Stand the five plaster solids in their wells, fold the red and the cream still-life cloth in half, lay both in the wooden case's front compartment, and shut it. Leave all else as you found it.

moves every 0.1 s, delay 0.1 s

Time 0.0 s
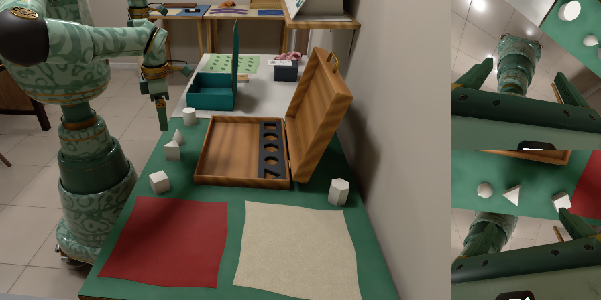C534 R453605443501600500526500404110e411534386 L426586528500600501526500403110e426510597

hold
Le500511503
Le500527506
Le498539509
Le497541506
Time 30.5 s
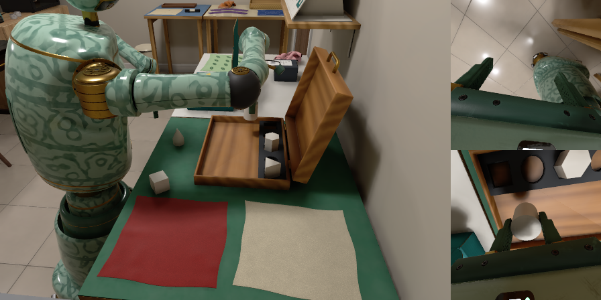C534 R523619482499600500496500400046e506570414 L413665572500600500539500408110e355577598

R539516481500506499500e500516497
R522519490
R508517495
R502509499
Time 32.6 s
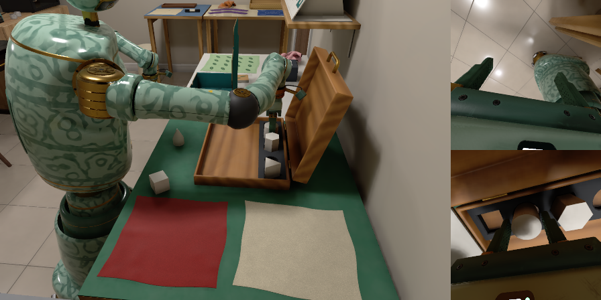C534 R537634476500600500489500401054e505581411 L418656569500600500530500404110e356578599

R498455496 L528445481500531500500
R488460479 L528446479500536500500
R477470459 L528449476500540500500
R470483444499501501500 L526457470500542500500
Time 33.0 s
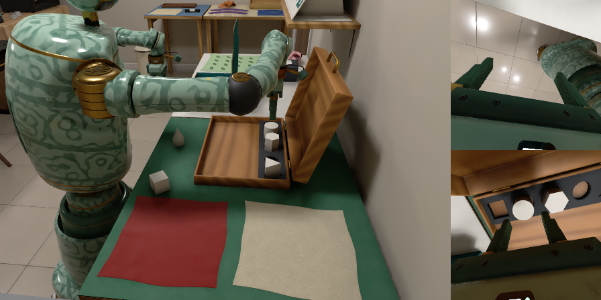C534 R535617473501600501489501401054e506571407 L429634562500600500487500401110e369587600

R467493439 L524466465500543500493e565494497
R465498438 L521476459501543500500e563484495
R465499438500500501500 L518484454501542500489e562482489
R464499438 L515493448500542500500e562488482
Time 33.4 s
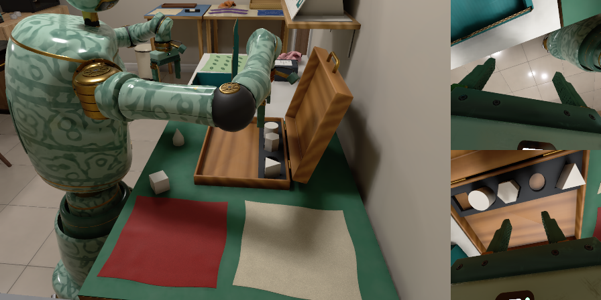C534 R522612448501600500488500401054e499568381 L440619547500600500431500427103e395585600

R464501438 L514499443499541500493e563496473
R467502441 L513503439499541500500e564501464
R470503447 L513505437499541500493e562503456
R476507460499500502500 L513506436499540499500e557509449
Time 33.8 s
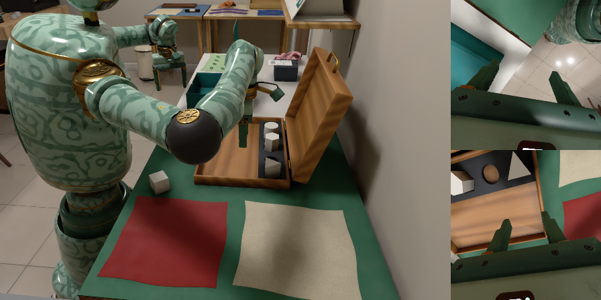C534 R508612423501600501488501401054e481569356 L447618524499600501402500480090e423582589

R484509474 L513505435499537499494e550511444
R492506487 L514505435498533499500
L513506435498530500494
L512508440498524500500
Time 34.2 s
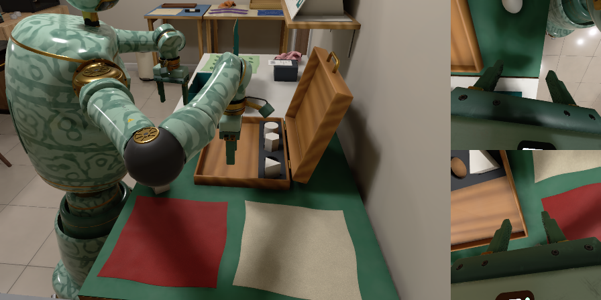C534 R500615411500600500488500401054e469570347 L453620497500600501406499535077e445585566

L511509448499517499500
L507513465498510499500
L503516482
L501511493498501500500
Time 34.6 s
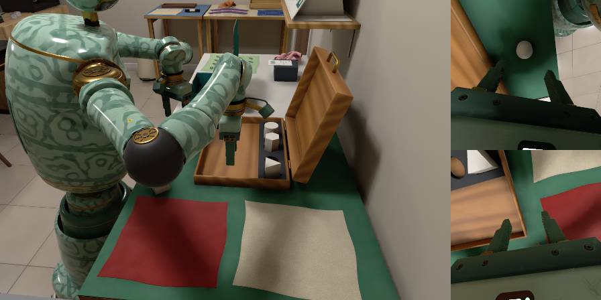C534 R500615410500600500488500401054e469570347 L458624476500600501419499559071e453590545

L500504498
hold
hold
L500509500
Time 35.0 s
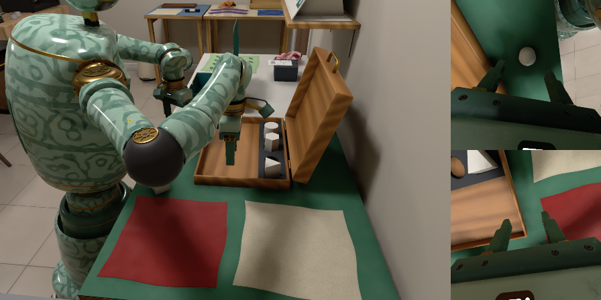C534 R500615410500600500488500401054e469570347 L458627475500600500420500560071e453593544

L499518500
L498524499e492524498
L498524499e490526497
L499522499e490523498
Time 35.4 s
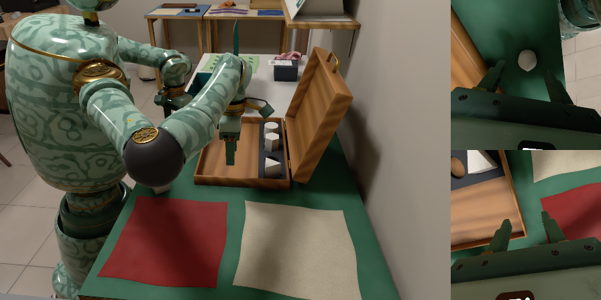C534 R500615410500600500488500401054e469570347 L458634474500600500420500560071e450600543

L499519500e491518499
L499511500e495511499
Le498504499
hold
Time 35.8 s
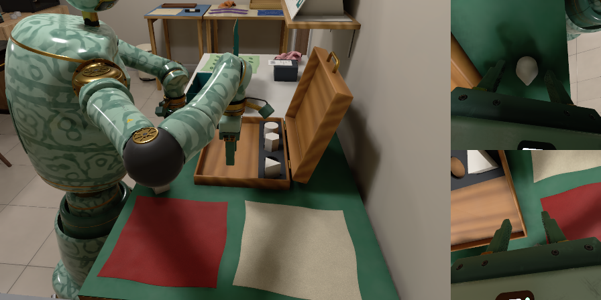C534 R500615410500600500488500401054e469570347 L457642474500600500420500560071e447607543

hold
L499500500
hold
L499500500500500500462
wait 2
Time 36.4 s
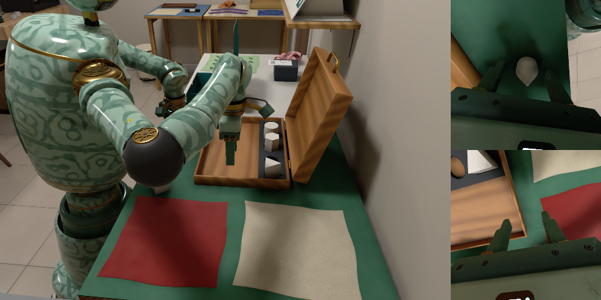C534 R500615410500600500488500401054e469570347 L457642474500600500420500560065e447608543

hold
hold
L500499500500500500495
L500492500
L500479500
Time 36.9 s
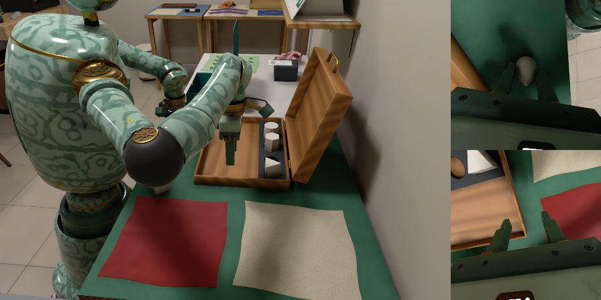C534 R500615410500600500488500401054e469570347 L457641474500600500420500560037e447608543

L501470506500494499500
L504467517501483500500e509464517
L507471525500471501500e504466525
L508480528500462501500e499469529
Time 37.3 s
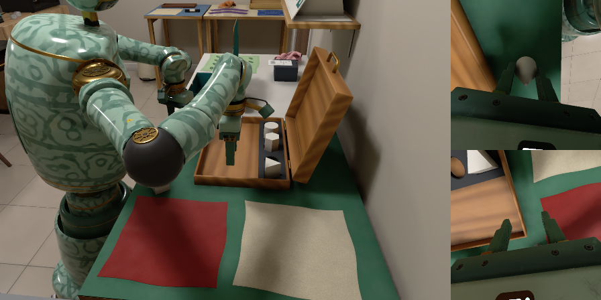C534 R500615410500600500488500401054e469570347 L458629479500600500411500546037e451596546

L508486527500457500500e496471529
L507488525501455500500e494473526
L506489523501455501500e493474523
L506490522500455501500e492475522
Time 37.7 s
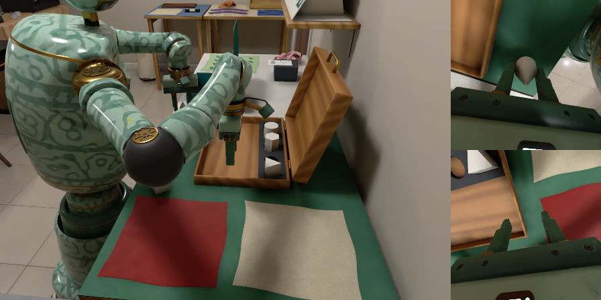C534 R500615410500600500488500401054e469570347 L462623490500600500401500484037e449584558

L506490521500455500500e491475521
L505490521500456500500e490476519
L505490520500456500500e489476518
L505490521500455501500e488476517
